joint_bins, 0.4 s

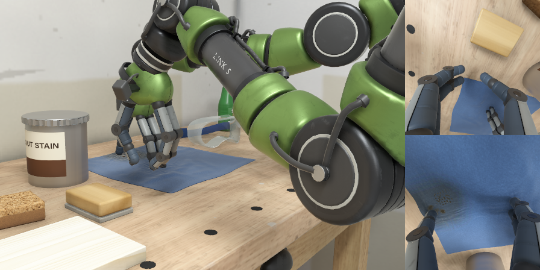R joints -16 50 42 -20 -56 -148, 781 -57 15, 0 0 -100, -98 18 0, 126, tips 0 -76 145, 12 74 146, -12 74 147. L joints -17 18 106 -19 -88 -156, 590 106 73, 0 0 -100, 97 23 0, 28, tips 0 23 145, 12 -22 146, -12 -22 146. Torso joints 623. Camera 94 594 247, 60 -77 -19, -79 -62 2

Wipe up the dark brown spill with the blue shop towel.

133 136 113 130 136 126 255 128 128 128 128 128 128 128 128 128 124 129 123 129 131 128 57 128 128 128 128 128 128 128 128 128 128
